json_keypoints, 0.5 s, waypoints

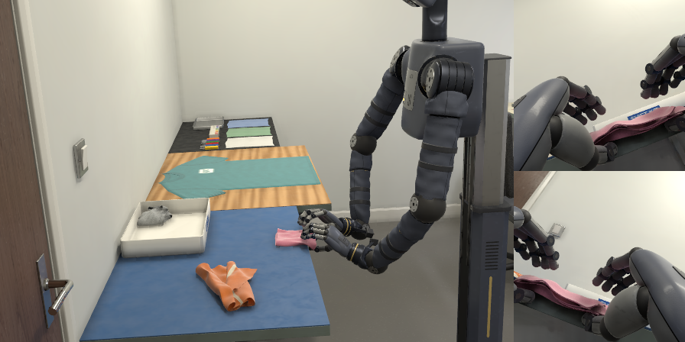R 433 -95 11, 84 46 -28, 31 1 95, 38, tips 15 20 124, 21 73 126, 4 74 126, -12 75 122, -28 77 109. L 433 -7 11, 87 -41 -28, -31 -1 -95, 40, tips 15 -19 124, 21 -74 125, 4 -74 125, -13 -74 122, -28 -77 109. Base. Camera 556 1844 748, 2 -97 -26, -100 0 -6
{"right": {"points": [331.8, -150.5, 44.1, 423.8, -95.3, -17.1, 441.9, -94.8, 38.5], "thumb": [15.1, 20.1, 124.5], "index": [21.4, 73.3, 125.8], "middle": [3.6, 74.0, 125.7], "ring": [-12.3, 74.5, 121.6], "little": [-27.6, 76.9, 109.5]}, "left": {"points": [328.5, 42.3, 44.7, 423.2, -7.3, -17.5, 441.9, -6.7, 39.5], "thumb": [15.2, -19.2, 124.4], "index": [20.9, -74.0, 125.4], "middle": [4.1, -74.3, 125.2], "ring": [-12.7, -74.2, 122.0], "little": [-27.7, -76.8, 109.4]}, "base": [0.0, 0.0, 0.000]}

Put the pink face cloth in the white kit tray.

{"right": {"points": [328.3, -150.1, 43.4, 423.0, -95.0, -9.4, 435.5, -94.6, 28.7], "thumb": [15.1, 28.7, 124.5], "index": [21.4, 61.3, 125.8], "middle": [3.7, 62.5, 125.7], "ring": [-12.3, 64.9, 121.6], "little": [-27.7, 69.0, 109.5]}, "left": {"points": [326.1, 42.5, 43.8, 423.1, -7.2, -11.0, 437.0, -6.7, 31.0], "thumb": [15.3, -26.8, 124.4], "index": [20.9, -64.5, 125.4], "middle": [4.1, -64.8, 125.2], "ring": [-12.7, -62.7, 122.0], "little": [-27.7, -68.2, 109.4]}}
